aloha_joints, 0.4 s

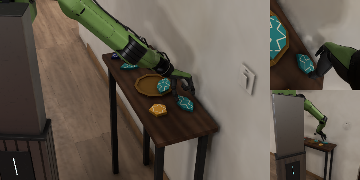R joints -26 52 75 -54 71, 215 -653 51, -34 -29 -90, 54 -84 6, 46, tips 15 6 125, 15 89 125, 6 43 74, -10 40 66. Torso joints 901. Base. Camera -1337 -525 1209, 81 5 -59, 6 -100 0
[-0.460, 0.900, 1.307, -0.947, 1.233, 0.47, 0.015, 0.006, 0.125, 0.015, 0.089, 0.125, 0.006, 0.043, 0.074, -0.010, 0.040, 0.066, 0.901, 0.000, 0.000, 0.000]

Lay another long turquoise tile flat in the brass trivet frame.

[-0.375, 0.839, 1.185, -0.878, 1.144, 0.39, 0.015, 0.008, 0.125, 0.015, 0.085, 0.125, 0.006, 0.044, 0.074, -0.010, 0.040, 0.067, 0.901, 0.000, 0.000, 0.000]
